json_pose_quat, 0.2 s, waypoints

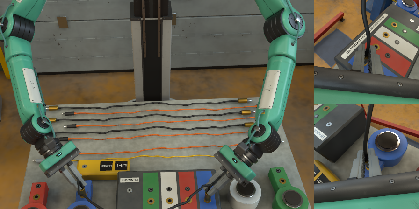R 725 -239 96, 61 59 -53, 70 -71 1, 9. L 785 129 141, 43 -73 -53, -86 -50 -1, 9. Base. Camera 1355 -41 1108, -68 3 -73, 5 100 0
{"right": {"position": [0.725, -0.239, 0.096], "rotation": [0.181, -0.809, -0.334, -0.449], "gripper": 0.009}, "left": {"position": [0.785, 0.129, 0.141], "rotation": [0.237, 0.756, -0.439, 0.424], "gripper": 0.009}, "base": [0.000, 0.000, 0.000]}

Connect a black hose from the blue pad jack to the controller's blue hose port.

{"right": {"position": [0.722, -0.239, 0.078], "rotation": [0.175, -0.817, -0.337, -0.434], "gripper": 0.012}, "left": {"position": [0.782, 0.132, 0.122], "rotation": [0.230, 0.762, -0.443, 0.412], "gripper": 0.012}}
